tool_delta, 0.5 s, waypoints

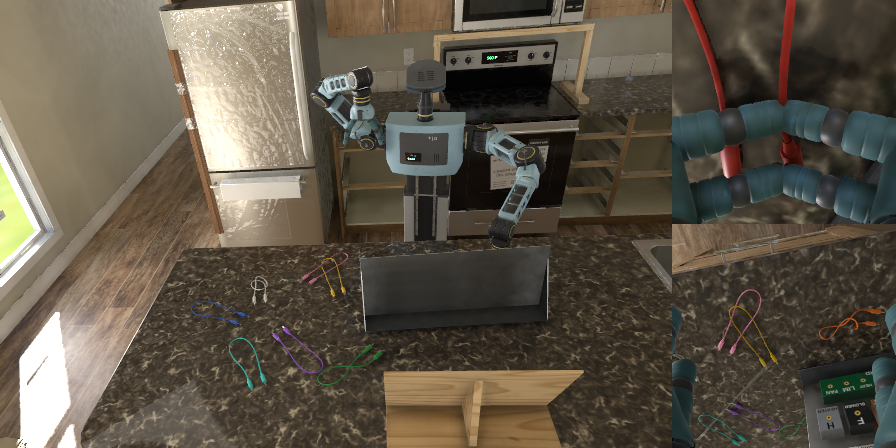R 43 696 1641, 0 100 0, 97 0 -24, 112, tips 19 -66 131, 19 66 131, -19 66 131, -19 -66 131. L 479 1138 1331, 3 100 1, 31 0 -95, 0, tips 19 4 107, 19 -5 107, -19 -5 103, -19 5 103. Base. Camera 1146, -5 54 84, 100 8 0

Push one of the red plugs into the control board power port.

R502500500500500500500 L530474358500498476501t500488490i500517484m500512490r500487490 B500500500
